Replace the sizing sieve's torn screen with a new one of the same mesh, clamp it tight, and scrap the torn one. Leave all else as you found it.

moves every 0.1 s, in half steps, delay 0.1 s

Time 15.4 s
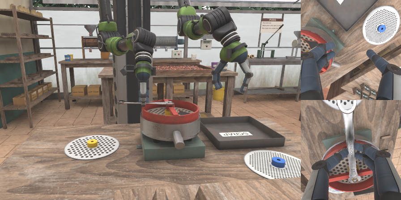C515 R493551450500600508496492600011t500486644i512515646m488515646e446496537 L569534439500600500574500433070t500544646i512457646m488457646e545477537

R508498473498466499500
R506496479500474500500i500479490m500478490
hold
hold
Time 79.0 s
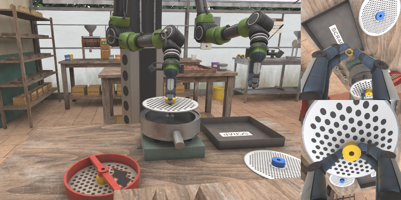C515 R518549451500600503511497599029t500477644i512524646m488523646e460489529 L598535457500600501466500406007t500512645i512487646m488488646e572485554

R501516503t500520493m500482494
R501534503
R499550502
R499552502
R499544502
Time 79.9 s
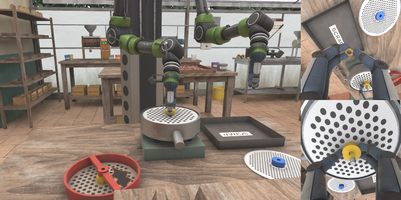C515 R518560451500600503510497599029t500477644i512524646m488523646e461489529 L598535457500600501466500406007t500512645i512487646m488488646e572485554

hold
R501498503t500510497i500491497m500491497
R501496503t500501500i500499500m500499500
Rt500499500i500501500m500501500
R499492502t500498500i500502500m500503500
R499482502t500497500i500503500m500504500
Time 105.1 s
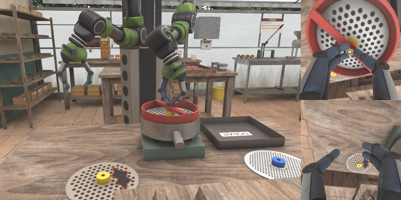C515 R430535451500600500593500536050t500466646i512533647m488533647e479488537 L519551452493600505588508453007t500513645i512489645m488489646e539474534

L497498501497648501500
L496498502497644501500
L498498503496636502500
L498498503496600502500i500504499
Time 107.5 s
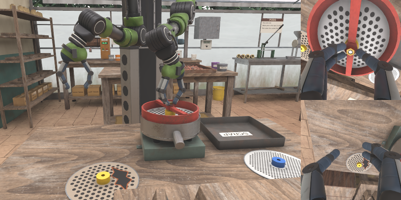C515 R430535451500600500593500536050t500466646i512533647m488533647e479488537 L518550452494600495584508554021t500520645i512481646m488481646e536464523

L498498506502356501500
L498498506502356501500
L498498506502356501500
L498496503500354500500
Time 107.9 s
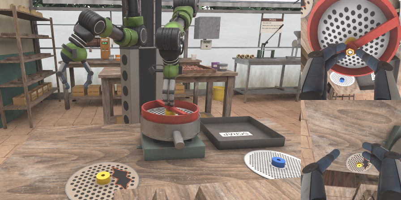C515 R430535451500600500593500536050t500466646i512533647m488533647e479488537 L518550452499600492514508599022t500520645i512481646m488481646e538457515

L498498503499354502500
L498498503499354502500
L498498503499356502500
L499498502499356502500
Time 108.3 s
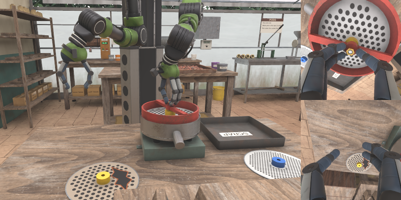C515 R430535451500600500593500536050t500466646i512533647m488533647e479488537 L518550452506600494434509575022t500520645i512481646m488481646e544465522

L499498502499356502500
L500498500499356502500
L500498500499354502500
L500498500499362502500
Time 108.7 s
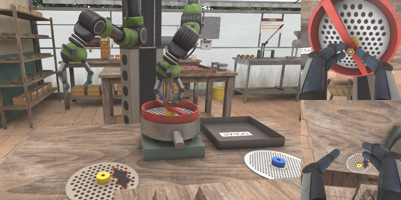C515 R430535451500600500593500536050t500466646i512533647m488533647e479488537 L518550452509600500400509499022t500520645i512481646m488481646e548475533

L499498502498402503500
hold
hold
hold
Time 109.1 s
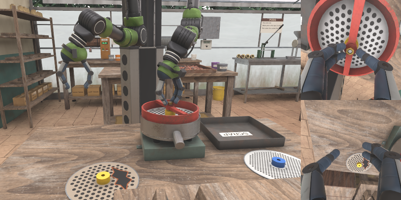C515 R430535451500600500593500536050t500466646i512533647m488533647e479488537 L517550452506600504415507448022t500520645i512481646m488481646e549480542

hold
Lt500497500i500503500m500504500
L499500504498504499500t500496500m500505500
L499502504500506500500i500503500
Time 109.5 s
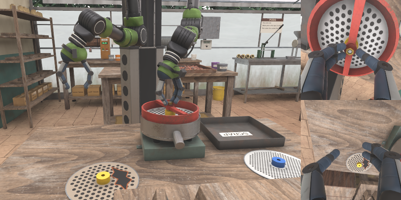C515 R430535451500600500593500536050t500466646i512533647m488533647e479488537 L518550452506600504415507448019t500519645i512482646m488483647e549480542

L499502504500506500500t500496500i500503500m500505500
L501502503500506500500t500496500i500503500m500505500
L501500503500514500500t500496500i500503500
L501500506501554498500t500501501i500504501m500501500
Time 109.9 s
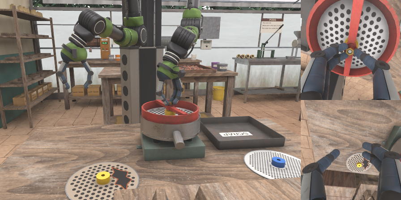C515 R430535451500600500593500536050t500466646i512533647m488533647e479488537 L517551452507600503413508451011t500514645i512485646m488488647e549480542

L501502506501598498500t500499499i500501500m500502499
L501502506500632500500t500494498i500503499m500505498
L501502506500646500500t500490496i500505497m500508497
L503500507502650501500t500490496i500506497m500508497
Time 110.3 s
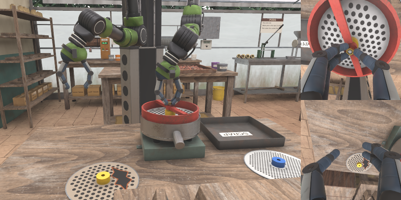C515 R430535451500600500593500536050t500466646i512533647m488533647e479488537 L517551452509600499400509505009t500514645i512487646m488489646e549477536

L503500507503652499500t500490496m500508497
L504500505503652499500
L504500505503652499500
L504500505503650499500
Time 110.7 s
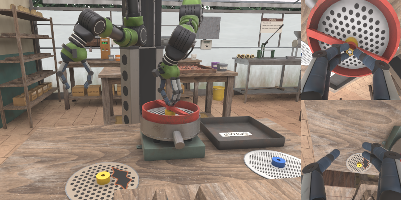C515 R430535451500600500593500536050t500466646i512533647m488533647e479488537 L518551453505600493441509581007t500513645i512488645m488490646e545467523

L505500503501650498500
L505500503501652498500
L503500502501652498500
L504500501501652498500
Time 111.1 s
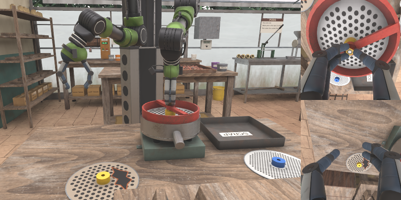C515 R430535451500600500593500536050t500466646i512533647m488533647e479488537 L518551453498600492525508596007t500513645i512488645m488490646e539457515

L502500501499652497500
L502500501499652497500
L502500501499652497500
L500500500498652499500
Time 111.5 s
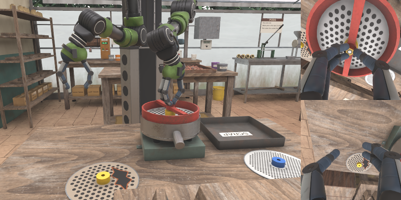C515 R430535451500600500593500536050t500466646i512533647m488533647e479488537 L519551452493600497591508541007t500513644i512488645m488490646e536462521

L500500500498652499500
L499500502498652499500
L497500501498652499500
L496500502498652499500
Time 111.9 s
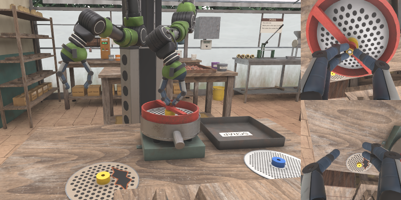C515 R430535451500600500593500536050t500466646i512533647m488533647e479488537 L519551452493600504589508455007t500513645i512488645m488490646e538473534

L498500503497652501500
L498500503497646501500
L497500505497638501500
L498500503497604501500
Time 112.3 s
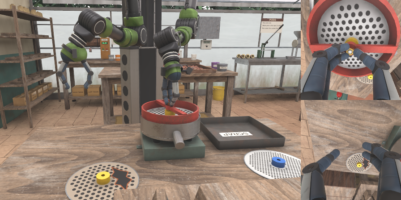C515 R430535451500600500593500536050t500466646i512533647m488533647e479488537 L518551451499600509523509403007t500513645i512489645m488490646e544480543

L499500502496560502500
L501500503
hold
hold
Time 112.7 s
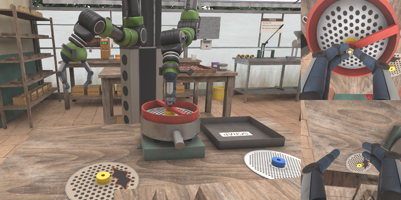C515 R430535451500600500593500536050t500466646i512533647m488533647e479488537 L518551451501600507487507401007t500513645i512488645m488490646e546482546

L502498504500492500500t500491497m500506498
L502496504500482500500t500496499i500502500m500503499
L502496504500468500500t500501500i500499500m500499500
L502496504500454500500t500502500i500498500m500498500
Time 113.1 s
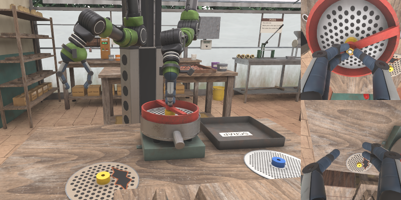C515 R430535451500600500593500536050t500466646i512533647m488533647e479488537 L518551451501600507493507401007t500514645i512488645m488490646e546482546

L502498504500420500500t500503500i500496500m500497500
L502498504500388500500t500503500i500495500m500497500
L502498504498366499500i500497500m500497500
L503498502498358499500t500502499i500499500
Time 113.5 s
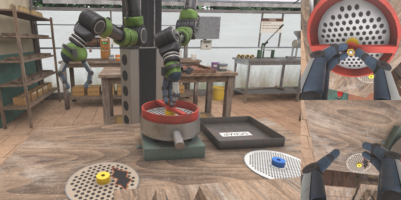C515 R430535451500600500593500536050t500466646i512533647m488533647e479488537 L518551452497600508541508409016t500518645i512484645m488486646e544481544

L503498502498356499500t500501499
L502498504498354499500t500500499m500497500
L502498504498354499500t500499500
L501496506500354500500t500500501i500499501m500497500
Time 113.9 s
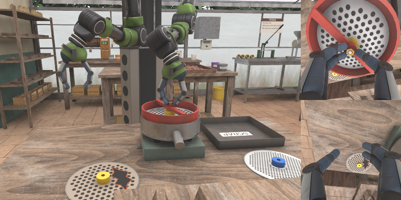C515 R430535451500600500593500536050t500466646i512533647m488533647e479488537 L519551452492600502595508471018t500519644i512484645m488484646e539474535

L501496506501356498500
L500496507501356498500
L498496506501356498500t500501500i500499500
L499496504500354500500i500499500
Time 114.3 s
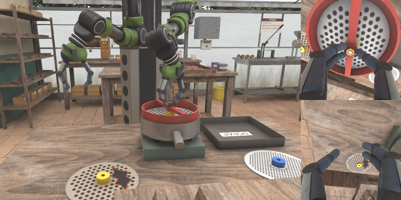C515 R430535451500600500593500536050t500466646i512533647m488533647e479488537 L518551452494600495584508553020t500519645i512483646m488482646e536464523

L499496504500354500500t500501500
L501498506500354500500i500499500
L499498504499356502500
L499498504499356502500
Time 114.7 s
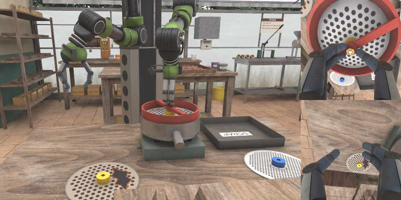C515 R430535451500600500593500536050t500466646i512533647m488533647e479488537 L518551452500600492514508599021t500520645i512482646m488482646e537456515

L497498505501356503500
L498498503501354503500
L496498502499354502500
L499498502499354502500
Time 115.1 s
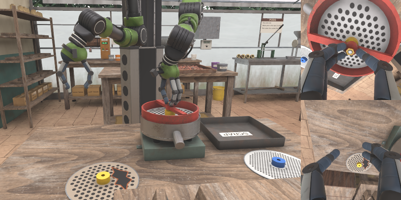C515 R430535451500600500593500536050t500466646i512533647m488533647e479488537 L518551452506600494434509575021t500520645i512481646m488482646e544465521

L499498502499356502500
L499498502499356502500
L500498500499356502500
L502498501499364502500
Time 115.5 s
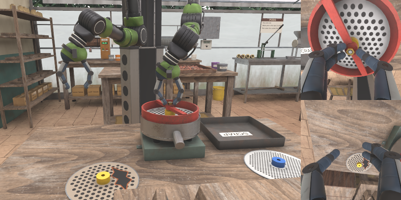C515 R430535451500600500593500536050t500466646i512533647m488533647e479488537 L518551452509600500400509499021t500520645i512481646m488482646e548475533

L499498502496404502500
L498498503496448502500
hold
hold
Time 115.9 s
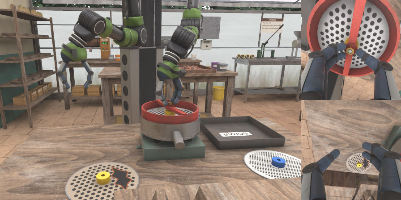C515 R430535451500600500593500536050t500466646i512533647m488533647e479488537 L517550452507600504415507448021t500520645i512481646m488482646e549480542

hold
L502500501500502500500t500497500i500503500m500504500
L502500501501504498500t500496500i500504500m500505500
L502500501501506498500t500496500m500505500
L501500503500512500500t500496500i500504500m500505500
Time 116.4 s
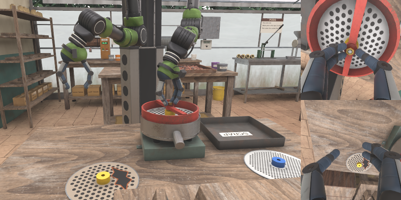C515 R430535451500600500593500536050t500466646i512533647m488533647e479488537 L518551452507600504415508448017t500518645i512483646m488484647e549480542

L499500504500550500500t500496500i500504500m500505500
L501502506500592500500t500496500i500504500m500500499
L500502507502624501500t500499500i500501500m500502499
L500502507502636501500t500495498i500502499m500505498
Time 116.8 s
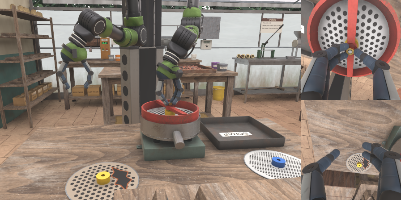C515 R430535451500600500593500536050t500466646i512533647m488533647e479488537 L517551452508600502405508470010t500515646i512487646m488487647e549478539

L502502508502640501500t500492496i500505498m500509497
L503502507503640499500t500491496i500506497m500510496
L503500507503640499500
L504500505503640499500m500509497
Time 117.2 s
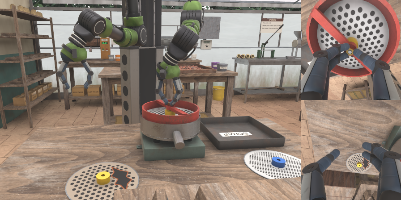C515 R430535451500600500593500536050t500466646i512533647m488533647e479488537 L517551452507600496413508548008t500514645i512489646m488488646e547471528

L504500505502642501500t500491497i500504499m500508498
L506500506503642499500
L507500504501642498500
L505500503501640498500
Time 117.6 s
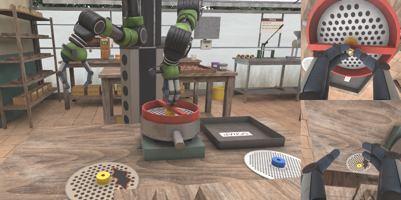C515 R430535451500600500593500536050t500466646i512533647m488533647e479488537 L518551452502600492476508597007t500514644i512490645m488489646e541459516

L505500503501640498500
L503500502501642498500
L504500501501642498500
L504500501499642497500
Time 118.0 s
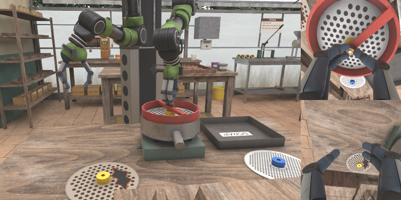C515 R430535451500600500593500536050t500466646i512533647m488533647e479488537 L518551452495600494555508583007t500514645i512489646m488490646e536456515

L503500499498640499500
L502500501498640499500i500506497
L500500500498640499500
L500500500498642499500
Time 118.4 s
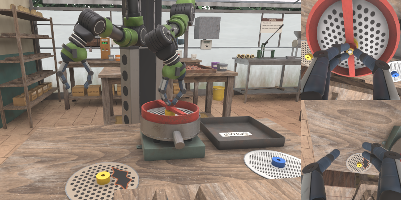C515 R430535451500600500593500536050t500466646i512533647m488533647e479488537 L519551452492600499598508516007t500513645i512489646m488490646e536467526

L500500500498642499500
L498500499498642499500
L499500502498642499500
L499500502498640499500
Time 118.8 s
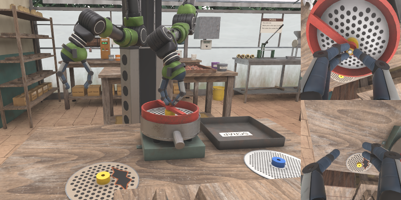C515 R430535451500600500593500536050t500466646i512533647m488533647e479488537 L518551452494600506578508438006t500513645i512489645m488490646e540476538

L498500503498638499500
L498500503497632501500
L499500502497596501500
Li500504498
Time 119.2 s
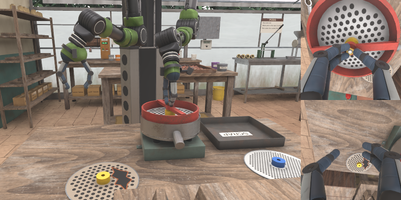C515 R430535451500600500593500536050t500466646i512533647m488533647e479488537 L518551451500600509509509401006t500514645i512490645m488490646e545481545

L502500501499518502500
hold
hold
hold
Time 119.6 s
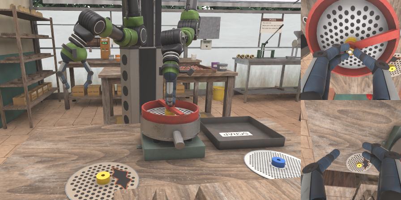C515 R430535451500600500593500536050t500466646i512533647m488533647e479488537 L518551451501600508487508401006t500513645i512489645m488490646e547482546

L501498503498492499500t500493497i500504499m500505498
L502496504498484499500t500497499i500502499m500502499
L502496504500470500500t500501500i500499500m500499500
L502496504500454500500t500502500i500498500m500498500
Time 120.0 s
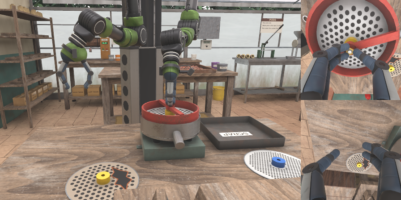C515 R430535451500600500593500536050t500466646i512533647m488533647e479488537 L518551451501600507490508401007t500513645i512489645m488489646e546482546

L502498504500420500500t500503500i500496500m500497500
L504498505500388500500t500504500i500495500m500497500
L502498504498366499500
L502496501498356499500t500502500i500499500
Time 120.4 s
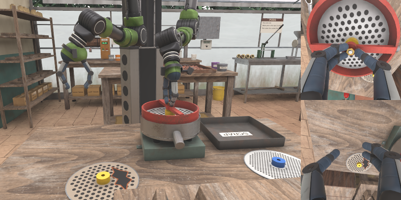C515 R430535451500600500593500536050t500466646i512533647m488533647e479488537 L518551452498600508531509405014t500517645i512486645m488486646e544480544

L502498501498354499500i500500501m500497500
L502498504498354499500i500499501m500497500
L501498506499356497500i500498501m500497500
L501496506499356497500
